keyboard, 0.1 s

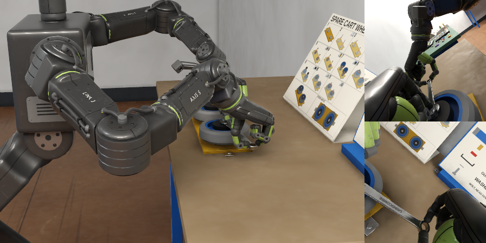R 154 475 1262, 4 99 10, 94 -7 33, 6, tips 18 32 107, 18 61 109, 6 45 63, -10 43 56, -22 41 51. L 105 446 1398, 12 87 -49, -22 50 84, 0, tips 21 -44 80, 17 -48 125, 6 -44 75, -10 -41 66, -22 -39 60. Base. Camera 508, -1 31 95, 100 2 0

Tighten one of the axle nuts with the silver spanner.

R> d1 f3 w1 i1 x6 L> index 0 -1 0
